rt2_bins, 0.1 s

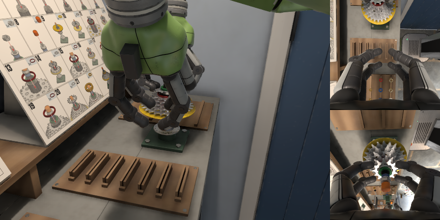R 516 -71 108, -2 23 -97, -100 0 2, 41, tips 19 -28 131, 18 29 130, -18 29 130, -18 -28 131. L 491 104 145, 0 -42 -91, -100 0 0, 13, tips 19 15 147, 18 -14 147, -18 -14 147, -18 15 147. Base. Camera 397 435 300, 22 -89 -41, -97 -24 2

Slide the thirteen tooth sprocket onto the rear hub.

0 128 127 129 118 128 127 202 128 128 128 128 128 128 128 128 128 128 128 128 128 128 128 128 128 128 229 128 128 128 128 128 128 128 128 128 128 128 128 128 128 128
